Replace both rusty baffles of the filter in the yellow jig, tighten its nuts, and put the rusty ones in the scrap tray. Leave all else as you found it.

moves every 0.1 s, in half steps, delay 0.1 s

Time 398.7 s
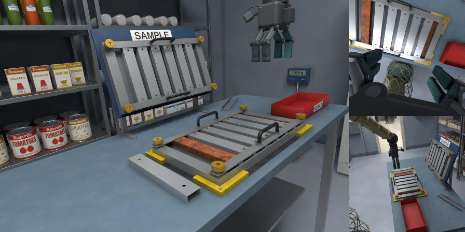C517 R572516411501600500578500563112e666387386

hold
B499500505
B497500517
B494500534
R496500495 B491500550
B489499561
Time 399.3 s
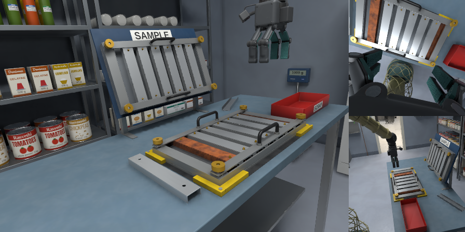C517 R564516399500600499572500570112e659387383

B488499568
B488499569
B489499565
B490499556
B492500545
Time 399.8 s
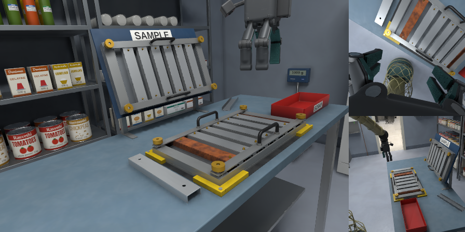C517 R546516364501600500553500585112e643387371

B494500529
B497500513
R502500503
hold
hold
